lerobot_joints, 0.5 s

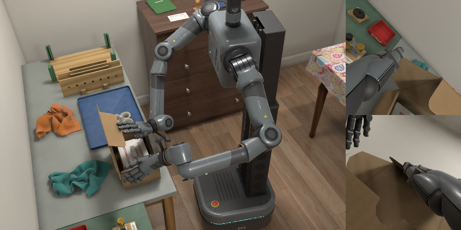R joints 67 4 -117 57 -49 -75 140, 579 211 149, 87 37 -33, 23 29 93, 28, tips 58 103 74, 33 143 96, 6 152 102, -22 144 97. L joints -14 58 17 93 -79 51 -126, 537 404 263, 41 -86 -30, -69 -51 52, 28, tips 58 -103 74, 33 -143 96, 6 -153 102, -22 -144 97. Torso joints 765. Base. Camera 496 1480 1456, -8 -73 -68, -98 16 -6
{"right_j1.pos": 67.2, "right_j2.pos": 3.7, "right_j3.pos": -117.5, "right_j4.pos": 56.7, "right_j5.pos": -48.7, "right_j6.pos": -75.1, "right_j7.pos": 139.9, "right_grip.pos": 29, "right_thumb_x.pos": 57.7, "right_thumb_y.pos": 103.1, "right_thumb_z.pos": 73.9, "right_index_x.pos": 33.4, "right_index_y.pos": 142.9, "right_index_z.pos": 96.2, "right_middle_x.pos": 5.6, "right_middle_y.pos": 152.5, "right_middle_z.pos": 101.9, "right_ring_x.pos": -21.9, "right_ring_y.pos": 144.4, "right_ring_z.pos": 97.0, "left_j1.pos": -14.5, "left_j2.pos": 58.3, "left_j3.pos": 17.1, "left_j4.pos": 92.7, "left_j5.pos": -78.6, "left_j6.pos": 50.9, "left_j7.pos": -126.2, "left_grip.pos": 29, "left_thumb_x.pos": 57.6, "left_thumb_y.pos": -103.3, "left_thumb_z.pos": 73.6, "left_index_x.pos": 33.3, "left_index_y.pos": -142.6, "left_index_z.pos": 95.9, "left_middle_x.pos": 5.6, "left_middle_y.pos": -153.0, "left_middle_z.pos": 101.6, "left_ring_x.pos": -21.9, "left_ring_y.pos": -144.1, "left_ring_z.pos": 97.0, "t1.pos": 764.6, "forward.pos": 0.0, "left.pos": 0.0, "turn_left.pos": 0.0}

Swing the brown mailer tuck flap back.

{"right_j1.pos": 68.0, "right_j2.pos": 11.4, "right_j3.pos": -114.7, "right_j4.pos": 78.0, "right_j5.pos": -49.1, "right_j6.pos": -83.0, "right_j7.pos": 129.8, "right_grip.pos": 29, "right_thumb_x.pos": 58.3, "right_thumb_y.pos": 103.2, "right_thumb_z.pos": 74.0, "right_index_x.pos": 33.3, "right_index_y.pos": 142.3, "right_index_z.pos": 96.0, "right_middle_x.pos": 5.6, "right_middle_y.pos": 152.1, "right_middle_z.pos": 102.2, "right_ring_x.pos": -21.8, "right_ring_y.pos": 142.7, "right_ring_z.pos": 99.1, "left_j1.pos": -14.5, "left_j2.pos": 58.4, "left_j3.pos": 17.1, "left_j4.pos": 92.8, "left_j5.pos": -78.6, "left_j6.pos": 50.9, "left_j7.pos": -126.2, "left_grip.pos": 29, "left_thumb_x.pos": 57.4, "left_thumb_y.pos": -103.4, "left_thumb_z.pos": 73.6, "left_index_x.pos": 33.3, "left_index_y.pos": -143.0, "left_index_z.pos": 95.6, "left_middle_x.pos": 5.6, "left_middle_y.pos": -152.9, "left_middle_z.pos": 101.7, "left_ring_x.pos": -22.3, "left_ring_y.pos": -143.8, "left_ring_z.pos": 97.2, "t1.pos": 764.4, "forward.pos": 0.0, "left.pos": 0.0, "turn_left.pos": 0.0}
